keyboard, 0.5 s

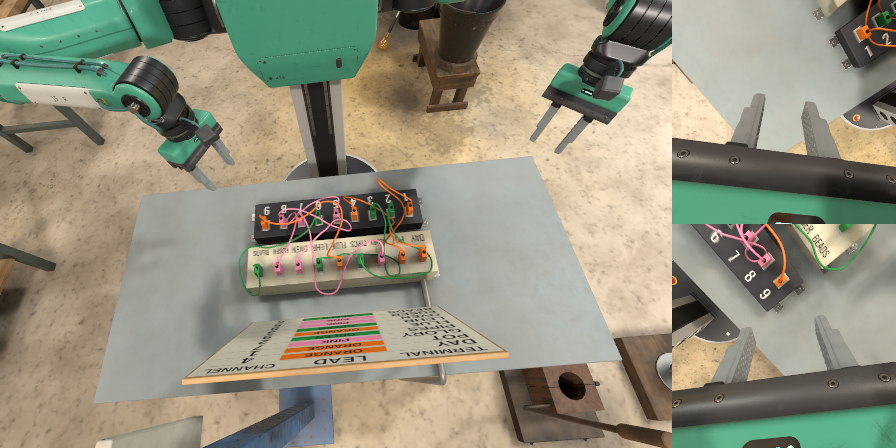R -286 529 389, 15 99 -7, -42 0 -91, 60. L 377 492 406, -17 96 -20, -76 0 65, 38. Camera 818, -6 90 44, 100 7 0

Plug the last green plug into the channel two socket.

R> a127 r26 s32 k2 e12 l4 L> a1
